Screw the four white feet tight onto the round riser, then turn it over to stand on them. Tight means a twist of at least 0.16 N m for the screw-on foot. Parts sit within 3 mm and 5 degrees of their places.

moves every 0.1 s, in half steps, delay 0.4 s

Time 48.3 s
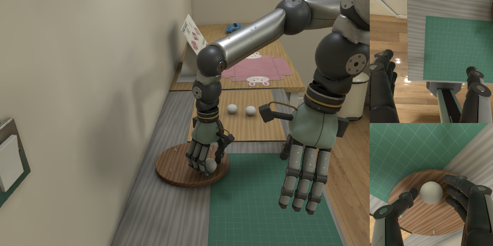C527 R508645461500600500432500427051t500467644i523531646m500536646r477534646e571548494 L540599380475597503511499599126t500576645i523426647m500426647r477426647e592507317

R502498499500382500500
R502498499500386500500
R502498501500386500500
R502498501501386502500e500492494
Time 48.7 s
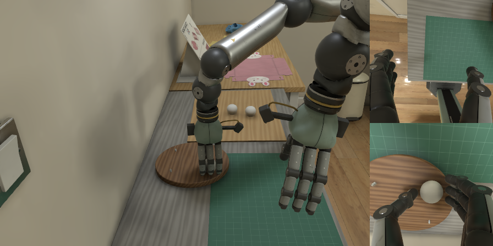C527 R508645461500600500502500400049t500466644i523532647m500533647r477533647e570543493 L540600380475597503511499599126t500576645i523426647m500426647r477426647e592507317

R502498501501388502500e500502494
R502498501500390500500e498506494
R502498499500386500500e500512492
R504500499500388500500e500508492
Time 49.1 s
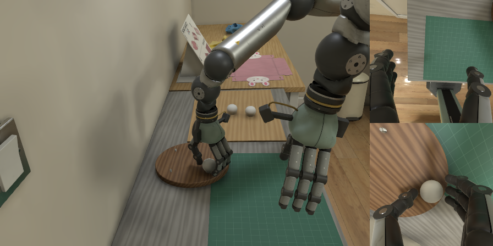C527 R508645461501600500585500447049t500466644i523532647m500533647r477533647e571538491 L540600380475597503511499599126t500576645i523426647m500426647r477426647e592507317

R504498501500390500500e499504496
R504496501501390502500e499504498
R505498503501390502500e499502498
R505498503500388500500e500504494
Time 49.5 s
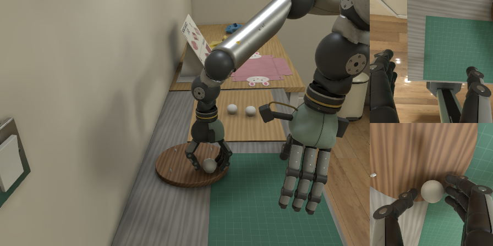C527 R508645461500600500596500529049t500466644i523532647m500533647r477533647e571538491 L540600380475597503511499599126t500576645i523426647m500426647r477426647e592507317

R504498501500386500500e500506494
R502498499500388500500
R502498501500410500500
R505498503500456500500e500500494
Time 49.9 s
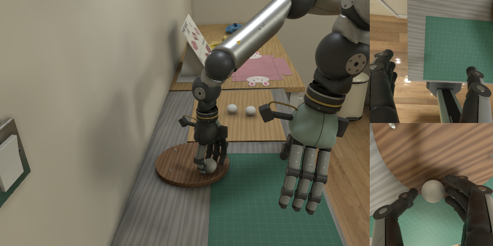C527 R508645461500600500545500590049t500466644i523532647m500533647r477533647e571538491 L540599380475597503511499599126t500576645i523426647m500426647r477426647e592506317

hold
hold
hold
hold
